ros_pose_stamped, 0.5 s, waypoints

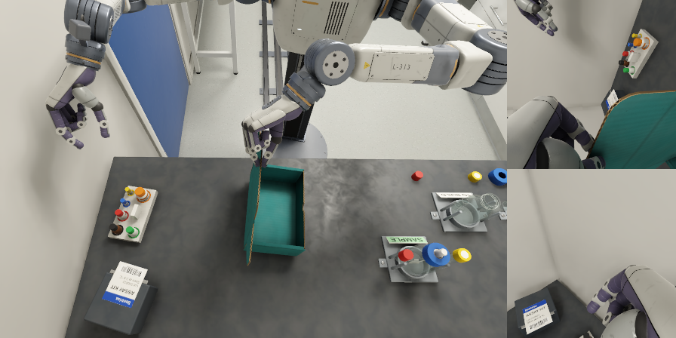R 634 -441 1159, 49 41 -77, 64 -76 0, 22, tips 15 21 124, 15 73 126, 7 43 74, -10 40 66, -21 39 59. L 615 -93 1142, 64 8 -77, -13 99 0, 0, tips 15 -41 124, 17 -53 125, 6 -45 62, -10 -43 56, -22 -42 51. Base. Camera 892 -65 1638, -46 -7 -89, -18 98 1
right_pose: {position: {x: 0.6335, y: -0.4412, z: 1.1590}, orientation: {x: -0.883, y: -0.323, z: -0.321, w: 0.117}}
right_gripper: {position: 0.0221}
right_thumb: {thumb_x: 0.0152, thumb_y: 0.0209, thumb_z: 0.1245}
right_index: {index_x: 0.0153, index_y: 0.0728, index_z: 0.1256}
right_middle: {middle_x: 0.0065, middle_y: 0.0433, middle_z: 0.0742}
right_ring: {ring_x: -0.0099, ring_y: 0.0401, ring_z: 0.0659}
right_little: {little_x: -0.0212, little_y: 0.0394, little_z: 0.0590}
left_pose: {position: {x: 0.6145, y: -0.0931, z: 1.1415}, orientation: {x: -0.060, y: 0.938, z: 0.019, w: 0.340}}
left_gripper: {position: 0.0000}
left_thumb: {thumb_x: 0.0155, thumb_y: -0.0408, thumb_z: 0.1237}
left_index: {index_x: 0.0167, index_y: -0.0528, index_z: 0.1247}
left_middle: {middle_x: 0.0063, middle_y: -0.0449, middle_z: 0.0624}
left_ring: {ring_x: -0.0102, ring_y: -0.0433, ring_z: 0.0557}
left_little: {little_x: -0.0218, little_y: -0.0417, little_z: 0.0509}
base: {forward: 0.0000, left: 0.0000, turn_left: 0.000}

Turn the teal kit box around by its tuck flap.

right_pose: {position: {x: 0.6333, y: -0.4412, z: 1.1588}, orientation: {x: -0.883, y: -0.323, z: -0.321, w: 0.117}}
right_gripper: {position: 0.0222}
right_thumb: {thumb_x: 0.0151, thumb_y: 0.0205, thumb_z: 0.1245}
right_index: {index_x: 0.0153, index_y: 0.0726, index_z: 0.1256}
right_middle: {middle_x: 0.0065, middle_y: 0.0434, middle_z: 0.0744}
right_ring: {ring_x: -0.0099, ring_y: 0.0400, ring_z: 0.0659}
right_little: {little_x: -0.0213, little_y: 0.0395, little_z: 0.0588}
left_pose: {position: {x: 0.6433, y: -0.0718, z: 1.1424}, orientation: {x: -0.363, y: 0.866, z: 0.133, w: 0.317}}
left_gripper: {position: 0.0003}
left_thumb: {thumb_x: 0.0179, thumb_y: -0.0644, thumb_z: 0.1123}
left_index: {index_x: 0.0204, index_y: -0.0304, index_z: 0.1133}
left_middle: {middle_x: 0.0063, middle_y: -0.0449, middle_z: 0.0622}
left_ring: {ring_x: -0.0104, ring_y: -0.0436, ring_z: 0.0555}
left_little: {little_x: -0.0214, little_y: -0.0417, little_z: 0.0509}
